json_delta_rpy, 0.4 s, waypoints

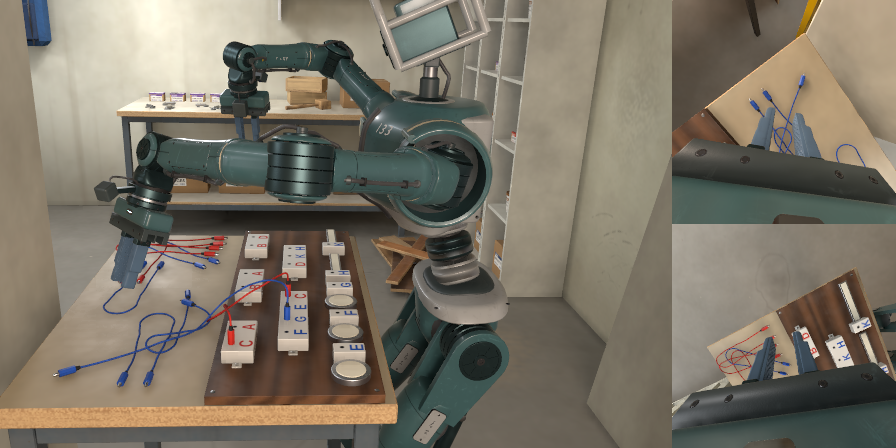R 405 -329 1138, -7 -25 -96, -97 25 0, 26. L 563 274 1024, 29 24 -93, 65 -76 1, 26. Base. Camera 285 1222 1432, -6 -95 -31, -100 6 3

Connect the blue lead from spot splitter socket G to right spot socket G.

{"right": {"position": {"x": 0.1, "y": 0.0, "z": -0.2}, "rotation": {"roll": 0.1, "pitch": 0.2, "yaw": 0.7}}, "left": {"position": {"x": 72.8, "y": 14.3, "z": -32.1}, "rotation": {"roll": 14.4, "pitch": -16.2, "yaw": -8.0}}, "base": {"forward": -0.2, "left": 0.1, "turn_left": 0.0}}
